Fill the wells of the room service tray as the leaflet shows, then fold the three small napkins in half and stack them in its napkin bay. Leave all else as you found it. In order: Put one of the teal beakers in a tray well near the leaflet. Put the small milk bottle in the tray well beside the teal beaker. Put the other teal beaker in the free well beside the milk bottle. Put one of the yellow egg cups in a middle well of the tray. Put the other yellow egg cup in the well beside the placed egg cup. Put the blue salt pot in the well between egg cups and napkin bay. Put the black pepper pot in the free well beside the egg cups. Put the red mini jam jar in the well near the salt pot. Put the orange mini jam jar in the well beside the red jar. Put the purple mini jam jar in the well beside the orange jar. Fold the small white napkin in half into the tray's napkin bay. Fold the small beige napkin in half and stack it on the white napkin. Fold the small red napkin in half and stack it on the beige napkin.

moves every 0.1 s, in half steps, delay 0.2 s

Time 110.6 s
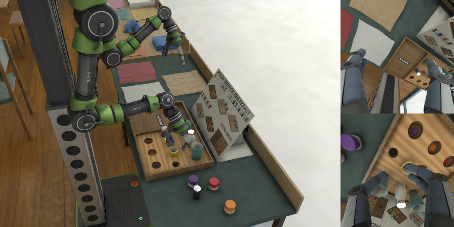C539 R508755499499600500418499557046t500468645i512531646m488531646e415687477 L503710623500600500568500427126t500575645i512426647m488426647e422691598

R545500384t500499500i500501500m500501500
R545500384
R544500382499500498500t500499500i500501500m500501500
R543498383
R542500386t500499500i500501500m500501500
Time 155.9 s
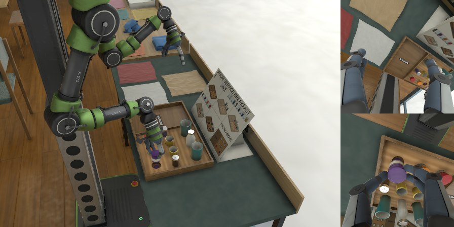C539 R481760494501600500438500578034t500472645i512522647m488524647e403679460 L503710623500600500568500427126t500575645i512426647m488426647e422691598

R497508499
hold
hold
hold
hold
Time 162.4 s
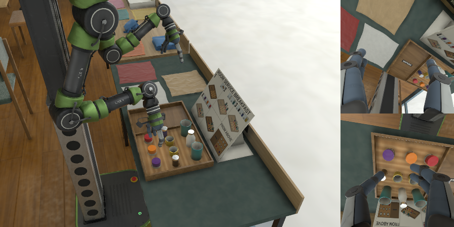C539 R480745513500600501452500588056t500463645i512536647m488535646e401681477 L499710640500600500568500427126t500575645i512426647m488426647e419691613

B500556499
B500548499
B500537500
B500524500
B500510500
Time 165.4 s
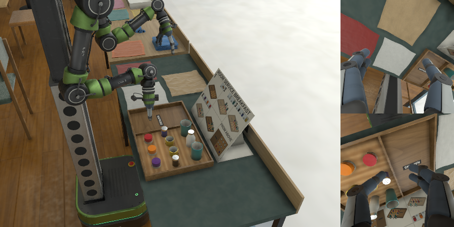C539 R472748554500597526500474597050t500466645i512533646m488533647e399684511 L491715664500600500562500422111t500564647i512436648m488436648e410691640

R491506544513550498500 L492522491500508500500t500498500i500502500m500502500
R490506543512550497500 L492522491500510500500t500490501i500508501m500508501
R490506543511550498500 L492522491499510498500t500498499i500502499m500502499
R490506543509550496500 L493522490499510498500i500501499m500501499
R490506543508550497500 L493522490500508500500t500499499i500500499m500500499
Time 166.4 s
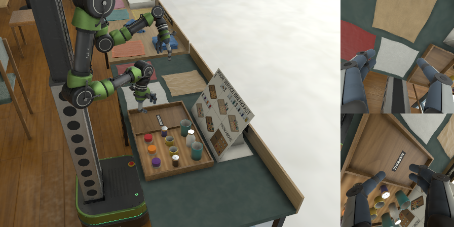C539 R470750572526591531558459570051t500465645i512533646m488533647e406685506 L489725660500600500552500414093t500554646i512445648m488445648e405691638

R486506543503550498500 L493522490500508500500t500492500i500506500m500506500
R486506543502552499500 L493522490500508500500t500500499i500500499m500500499
R485504546502552499500 L493522490500508500500t500494499i500506500m500506500
R482504545500552500500 L493522490500510500500t500502500i500502500m500502500
R481504547500550500500 L493522490500510500500t500495500i500504500m500504500
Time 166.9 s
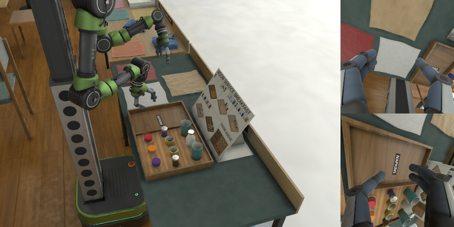C539 R468752581537590521579457545051t500465645i512533646m488533647e413686505 L488729658499600500546500411086t500551646i512447647m488447647e404691637

R479506548499550503500 L492522491499510498500t500501500
R479506548501550504500 L491522489499508498500t500495500i500502500m500502500
R477506549501550504500 L491522489500508500500t500500499i500503500m500503500
R474506548500550507500 L492522488500508500500t500495500i500504500m500504500
R471506550501550509500 L493524490502508499500t500499500i500503500m500503500
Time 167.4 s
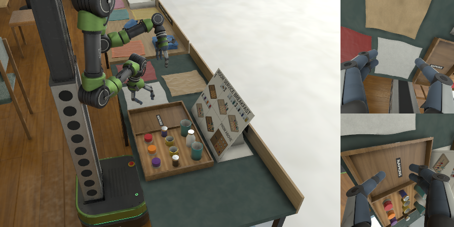C539 R464753591541591505590459512051t500465645i512533646m488533647e421689511 L487735656500600500540500408078t500547645i512452647m488452647e402691637

R468506550501550512500 L493524490502508499500t500494500i500504500m500504500
R467506551502550513500 L493526490500510500500t500488499i500509500m500509500
R465506552503550515500 L492528488500510500500t500499500i500501500m500501500
R462508552504548514500 L491530489500510500500t500495500i500505500m500505500
R462508552504548514500 L491532489500508500500t500502501i500502500m500502500
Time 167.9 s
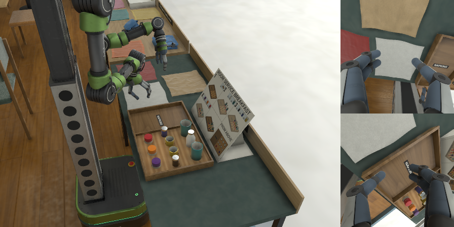C539 R457755601533594492592466479051t500465645i512533646m488533647e426690520 L486740654500600500534500406064t500539645i512458647m488458647e401691636

R462508552507548514500 L491534489500508500500t500501500
R464508550507548514500 L492536488500508500500t500501500i500503500m500503500
R464506550509548513500 L491540487500508500500t500496500
R464508550509548513500 L491544487500508500500t500497500i500503500m500503500
R464508550511548512500 L491548487502506499500t500494499i500504499m500504499
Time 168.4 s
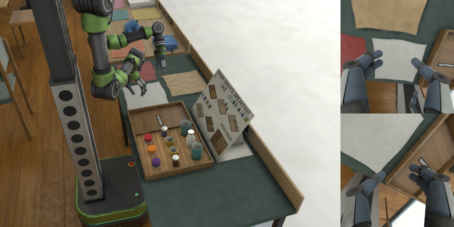C539 R451756611522597487584475451051t500465645i512533646m488533647e429691527 L484747652499600500529500404060t500539646i512462647m488462647e400691636

R462510552511548512500 L492550488502506499500t500499500i500503500m500503500
R464512550512548511500 L492554488t500496500i500503500m500503500
R464514550512548511500 L493554490500504500500t500500501i500500501m500500501
R466520549513550508500 L493552490i500501500m500501500
R467524551513550508500 L494548492t500501500i500501500m500501500
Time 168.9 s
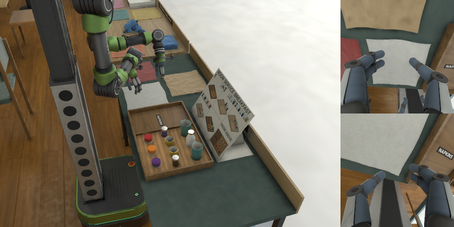C539 R443759621509599489564485425051t500465645i512533646m488533647e430691531 L483757650499600501525501403052t500534646i512465647m488465647e399691636

R468532553513548508500 L494542494502502499500
R471536553513548506500 L494536494
R474536548512542504500 L494528494
R478532539511536502500 L497522495500502500500t500499500i500501500m500501500
R484524527508526502500 L497516495
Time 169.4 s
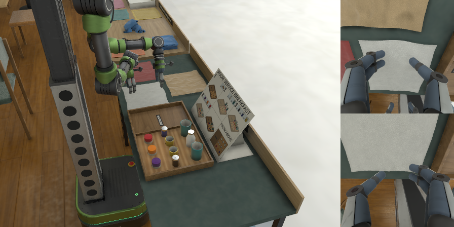C539 R437766633501600495533495406051t500465645i512533646m488533647e431691535 L482766649500600501524501403052t500535646i512466647m488466647e399691636

R489516519506518501500 L498512497
hold
R495502503503504501500
R497500499 L499500498
hold
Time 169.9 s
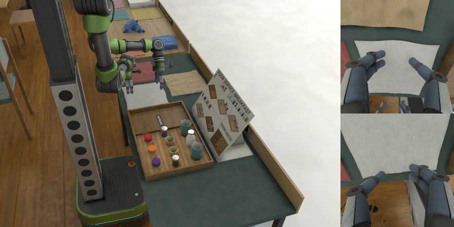C539 R435768637500600498523498403051t500465645i512533646m488533647e431691537 L482768649499600501523501403051t500534646i512467647m488467647e400691636

hold
hold
hold
hold
L499498496
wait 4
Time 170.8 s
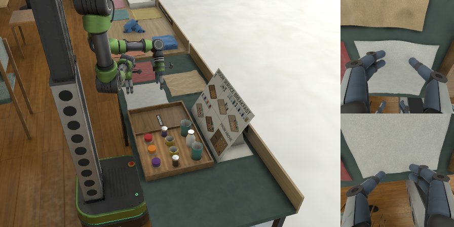C539 R435768637500600499523499403051t500465645i512533646m488533647e431691537 L482768648499600501523501403050t500534646i512467647m488467647e400691636

R499506498 L497506499
R501514497 L497514499
R499526496 L499526498502500499500
R499536496 L499534498
R498542497 L499542498
R499542498 L497542499
R499534498 L497534499
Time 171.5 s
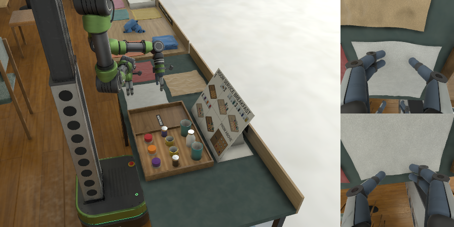C539 R435773636500600499523499403051t500465645i512533646m488533647e431691538 L482773648500600501524501403050t500534646i512467647m488467647e401691637

R499524498 L499524498
L500512500
R498506497
hold
hold
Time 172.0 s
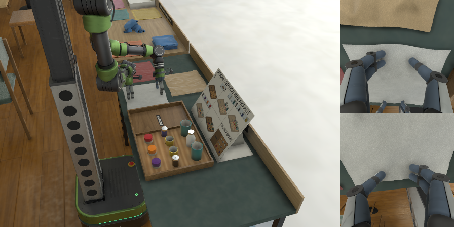C539 R435779636500600499524499403051t500465645i512533646m488533647e431691540 L482779649500600502523502403050t500534646i512467647m488467647e403691637

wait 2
R499502498 L499502498
L499504498
R499504498 L499506498
L499506498
L499506498
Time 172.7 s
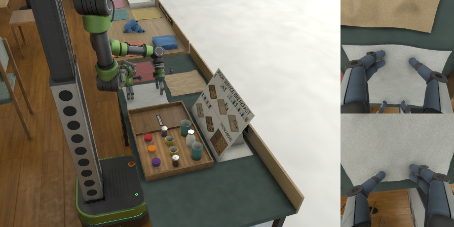C539 R435779636500600499524499403051t500465645i512533646m488533647e431691540 L482779649500600502523502403050t500534646i512467647m488467647e403691637

R499502498 L499504498
L499504498
R499502498 L497506499
R499502498 L497506499
R499504498 L497506499
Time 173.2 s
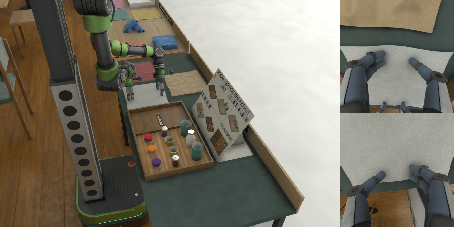C539 R435780636500600499523499403051t500465645i512533646m488533647e431691540 L482781649500600502523502403050t500534646i512467647m488467647e403691637

L499506498
hold
hold
hold
R500500500 Li500501500
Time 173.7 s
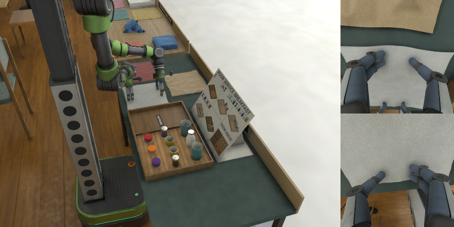C539 R435780636500600499523499403051t500465645i512533646m488533647e431691540 L482781649500600501523501403050t500534645i512466647m488467647e404691638

R500502500 L497504499
R500506500
R499506498 Lm500501500
R499506498
R499506498m500500499 Li500501500
hold
R499504498t500500501 Li500502500
R499504498499500498500 Lt500501501
hold
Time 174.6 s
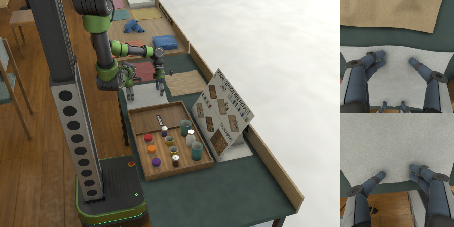C539 R435781636500600499524499403051t500466645i512533646m488534646e431691541 L482781649500600501523501403050t500534645i512467647m488467647e404691638

hold
Rm500500501
Li500499500
Lt500501500
Rt500498500
hold
L499502498
hold
Rt500501501i500498501m500498500 Lt500500501i500501500
Rt500505499i500496500m500495499 L499504498t500495499i500504499m500504499
Rt500511498i500492499m500491498 Lt500490498i500508499m500508499
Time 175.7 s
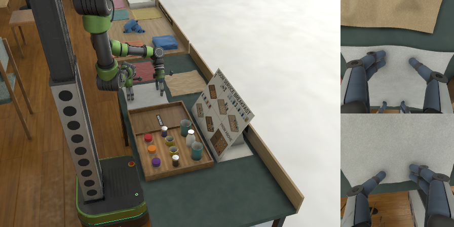C539 R435781636500600499524499403050t500466645i512533646m488533647e431691541 L482781649500600501524501403050t500534646i512467647m488467647e404691638

R501502497t500515497i500490498m500488498 L497504499t500487497i500509498m500510498
R499502498t500514497i500489498m500488498 Lt500486497i500510498m500510498
Rm500492499 Lt500488497i500509498m500509498
R497502499t500503500i500495500m500495500 L499502498t500495500i500506500m500506500
Rt500499502m500498501 Lt500500501i500502501m500503501
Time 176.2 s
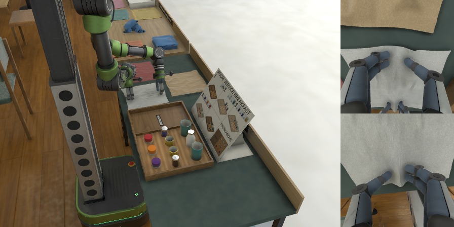C539 R435781636501600498524498403022t500482642i512522645m488521645e431691541 L482782649500600501523501403024t500519642i512479644m488478645e404691638

R499504498t500498502i500500501 Lt500513503i500490502m500490502
R499500498t500498502 L499498498t500512503i500488502m500488502
R499500498 Lt500510502i500487502m500487502
Rt500499501i500500501 Lt500508502i500490502m500490502
Ri500499500m500498500 Lt500508501i500492501m500493501
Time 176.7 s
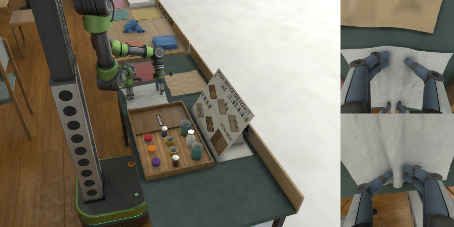C539 R435781636501600499524498403021t500482644i512520645m488520645e431691541 L482781649500600502523502403036t500525644i512473646m488472646e404691638

Rt500500501 Lt500508502m500494501
Ri500499500 Lt500508502
Rt500499500 Lt500504501i500497501
Rt500499500 Li500501500m500499500
Li500504500m500501500
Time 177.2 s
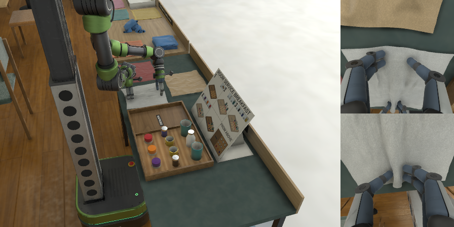C539 R435781636501600499524499403019t500482644i512520646m488518645e431691541 L482781649500600502523501403047t500530646i512466647m488467647e404691638

Rt500505498i500495499m500495499 Li500505500
R499504498t500513495i500489497m500489497 L498504497t500504500i500506499m500502499
Rt500520491i500484494m500484494 Lm500503499
Ri500486495m500485495 Li500506499
Rt500511495i500489496m500489496 Lm500502500
R499502498t500508497 Lm500502500
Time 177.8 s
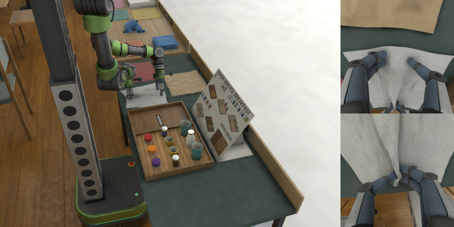C539 R435782636501600498524498403000t500496638i512509643m488508643e431691541 L482781649500600501524501403043t500530645i512472646m488469646e404691638

Ri500491497m500491497 L498504497
R499504498m500490497
Rt500509496i500490496 Lt500504501i500501500
Rm500489496
Rt500510496i500489496
R499504498 Li500500501
R499502498
Rt500510495m500488495
Ri500488495 Lt500504502i500499500
hold
Rt500511495
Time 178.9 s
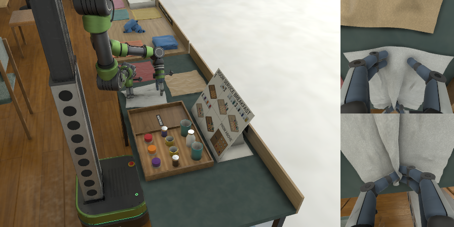C539 R435782636501600498524498403000t500497640i512508644m488508644e431690541 L482781649500600501523501403042t500530646i512472647m488471646e404691638

Lt500504501
R498504497
Rm500487495 L499504498
hold
Ri500487495
hold
R499504498t500512494
Ri500487494m500487494 Lt500504500
hold
R499502498
Li500499500
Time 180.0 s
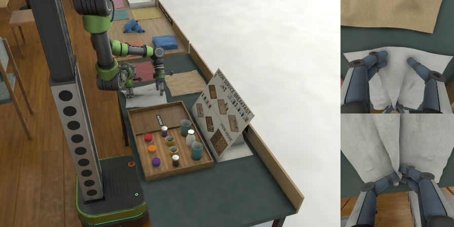C539 R435781636501600498524498403000t500497641i512508645m488507644e431690541 L482781649500600501523501403042t500530645i512472646m488471646e404691638

hold
R498504497
hold
hold
L499504498
Li500498500
hold
hold
hold
hold
Lt500504501
Li500499501
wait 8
Lt500503501
hold
hold
L499502498
hold
L499504498
Lt500503501
hold
hold
hold
hold
hold
Li500499500
hold
hold
hold
L497502499
hold
hold
hold
Lt500505500i500498500m500498500
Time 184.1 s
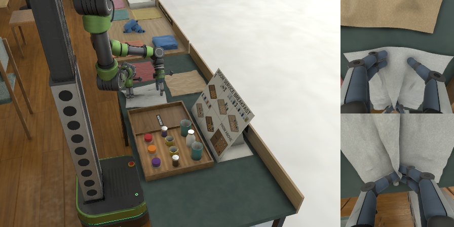C539 R435781636501600499524498403000t500497641i512508645m488507644e431691541 L482781649500600501523501403044t500531646i512470647m488470646e404691638

hold
Lt500506500
hold
Lt500497500i500505500m500505500
L498504497t500496500
Lt500495500i500505500
Lt500495500i500505500m500504500
Lt500495500i500506500m500504500
Lt500495500m500504500
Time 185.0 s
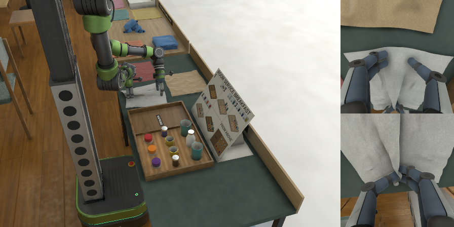C539 R435781636501600499524499403000t500497641i512508645m488507644e431690541 L482781648500600501523501403041t500531646i512472647m488474646e404691638

Lt500495500i500506500m500504501
Lt500494499i500501499m500504500
Lm500505500
Lt500494500m500506500
hold
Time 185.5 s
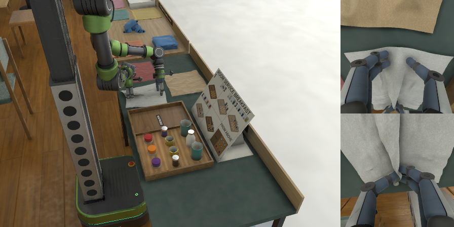C539 R435781636501600499524498403000t500497641i512508645m488507644e431691541 L482781648500600502524501403033t500526645i512474647m488480647e403691637

Lt500495500m500501500
Lt500494499
hold
L497504499t500494500
hold
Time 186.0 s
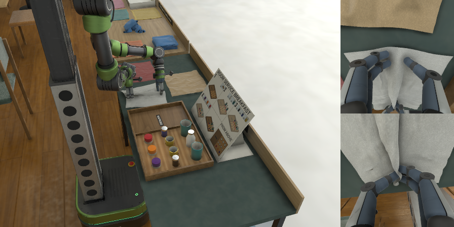C539 R435781636501600499524498403000t500497641i512508645m488507644e431691541 L482781649500600502523502403027t500521645i512474646m488480647e404691638

Lt500496500
Lt500495500
Lt500494500
hold
Lt500493499
L497506502t500492499
hold
Lt500493499
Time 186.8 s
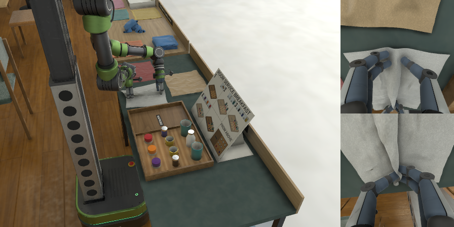C539 R435781636501600499524499403000t500497641i512508645m488507644e431690541 L482781648500600501523501403020t500515646i512474646m488481647e404691637

Lt500493499
Lt500493499
L498504501t500493499
Lt500493499
hold
Lt500494500
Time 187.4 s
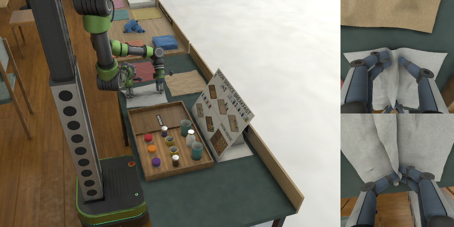C539 R435781636501600499524499403000t500497641i512508645m488507644e431691541 L482781648500600501523501403014t500509646i512474646m488481647e404691638

L497504502t500497499i500501500m500502499
Lt500489494i500509498m500510497
Lt500481489i500516496m500517495
Lt500480487i500518494m500518493
Lt500485491i500513496m500515494
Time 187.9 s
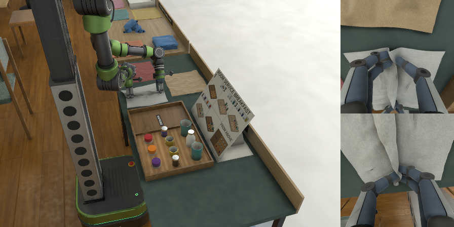C539 R435781636501600499524499403000t500497641i512508645m488507644e431691541 L482781648500600501524501403001t500500643i512478645m488485645e404691638

L499502498i500510497m500516494
hold
L500504500
Lt500486491
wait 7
R499500498 L499500498
R499496498 L499494498
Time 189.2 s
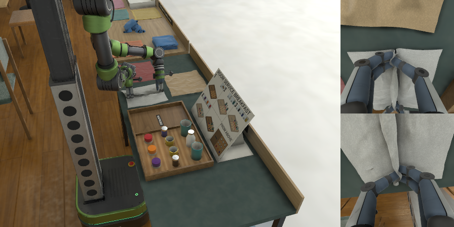C539 R435781636501600499524498403000t500497641i512508645m488507644e431691541 L482782649500600502524502403000t500496641i512484644m488486645e404691638

R499488498 L498488497
R499482498 L498480497
R499474498 L498474497
R499468498 L498466497
R499458498 L498458497
R501448497 L498448497
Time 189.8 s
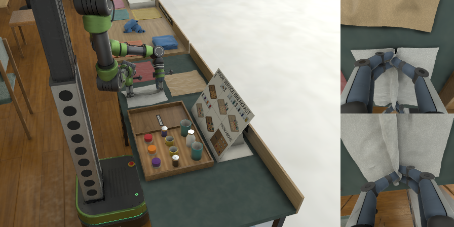C539 R435778636501600499524499403000t500497641i512508645m488507644e431691540 L482778648500600502523501403000t500496641i512485644m488487645e402691637

R499436498 L499434498
R499424498 L497424499
R499418498 L499416498
R499414498 L499414498
R499412498 L499412498
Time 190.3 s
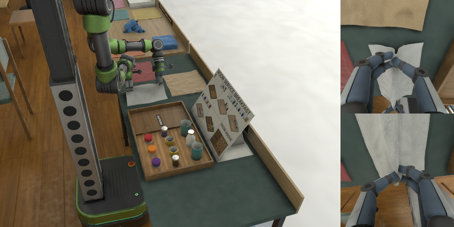C539 R435765636501600499524499403000t500497641i512508645m488507644e430691536 L482765648500600502524501403000t500496641i512485644m488487645e398691636

R499414498 L497414499
R499424498 L497424499
R497436499 L499436498
R497454499 L499454498
R497468499 L499468498
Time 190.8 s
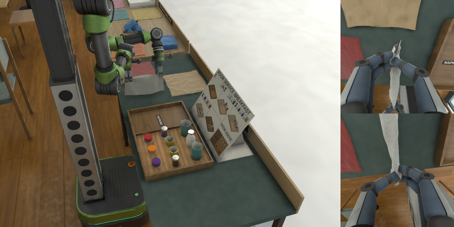C539 R435748636501600499523499403000t500497641i512508645m488507644e430691534 L482748648500600502524502403000t500496641i512485644m488487645e396691635

L499482498
R499492498
hold
hold
hold
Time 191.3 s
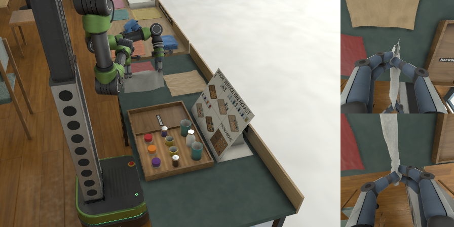C539 R435745636501600499524498403000t500497641i512508645m488507644e430691534 L482745648500600502524502403000t500496641i512485644m488487645e397691635

hold
hold
hold
hold
hold
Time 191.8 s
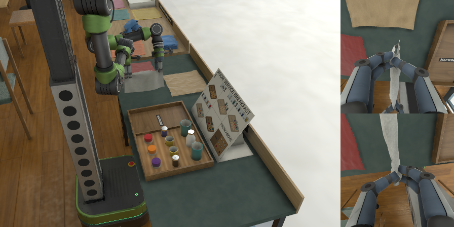C539 R435745636501600498524498403000t500497641i512508645m488507644e430691534 L482745648500600502523502403000t500496641i512485644m488487645e397691635

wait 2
R501498494 L500498493
R501498487 L501498487
R507496474 L507496474
R511494462 L511494462
R518492447 L517492446
R521490433 L521490431
R524490421500498500500 L525488418500498500500
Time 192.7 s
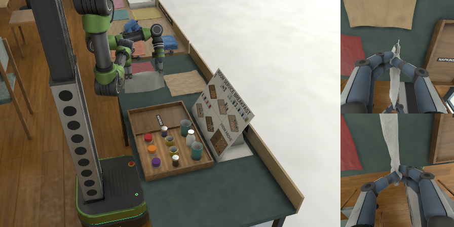C539 R437744632501600499523498403000t500497641i512508645m488507644e430691529 L483744644500600502524502403000t500496641i512485644m488487645e396691636

R528490412 L529488411
R529490406 L531488405
R529488406 L531490405
R529490406 L529490403497498499500
R529492406500498500500 L529490404
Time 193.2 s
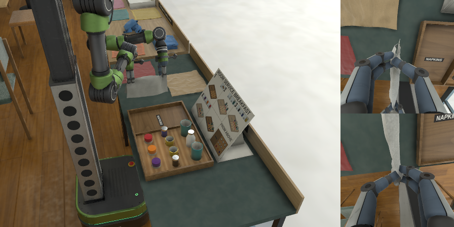C539 R443742614500600499524499403000t500497641i512508645m488507644e426690514 L490742626499600502524502403000t500496641i512485644m488487645e399691638

R529494406 L529492404
R530496408 L531494405
R530498408 L531498405i500510496
R530500408 L532498404499498498500
R529502406499498498500 L531500405
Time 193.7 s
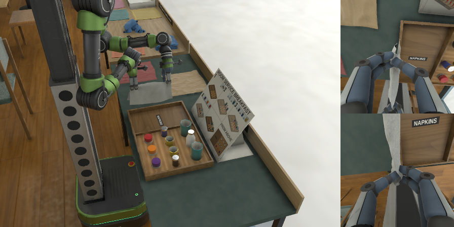C539 R450741595500600499525499403000t500497641i512508645m488507644e416685501 L496741607499600501525502403000t500496641i512485644m488487645e407691638

R529502406 L531502405
R529504406 L531504405
R530506408 L531506405500498500500
R528508412498498501500 L528506409
R527508417 L529506413
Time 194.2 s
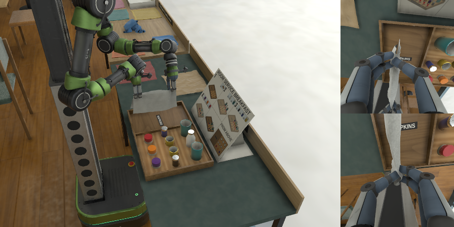C539 R455742578501600499526499403000t500497641i512508645m488507644e398680500 L502742589500600502526502403000t500496641i512485644m488487645e418690633

R526508423 L526506420
R523508430 L523506427
R519506439 L518506437
R515506447 L515504447
R511504459 L513504458
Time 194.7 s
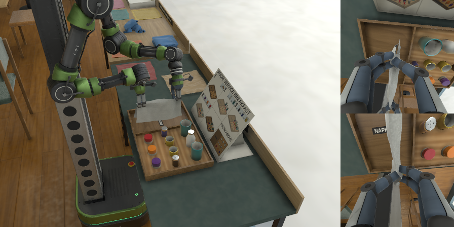C539 R461743562500600499527499404000t500497641i512508645m488507644e386679514 L508743572499600502527502404000t500496641i512485644m488487645e427688627

R509502467 L511502466499498498500
R506502477 L506502477
R503502483 L504500485
hold
hold
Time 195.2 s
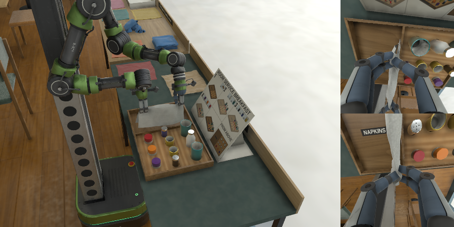C539 R464744554500600499527499404000t500497641i512508645m488507644e384679522 L511744564500600502528502404000t500496641i512485644m488487645e431686623

L497500499
R498498501
hold
L498498501
hold
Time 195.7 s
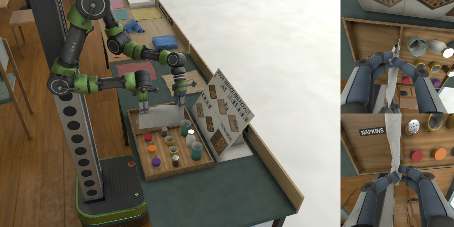C539 R464744553500600499527499404000t500497641i512508645m488507644e384679522 L511744564500600502528502404000t500496641i512485644m488487645e431686623

hold
L498498504
R499500503
hold
hold
